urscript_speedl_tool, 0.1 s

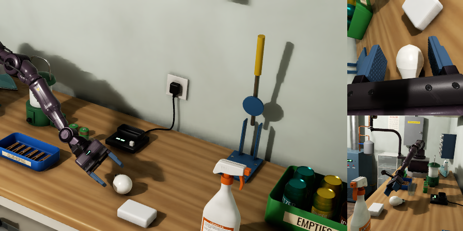R -111 982 1461, 78 35 -52, -61 62 -49, 67. Camera 1062, 4 47 88, 100 -8 0

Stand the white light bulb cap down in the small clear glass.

speedl(in_tool([-0.064, 0.002, 0.031, 0.00, 0.00, 0.00]), a=5)
rq_move(73)
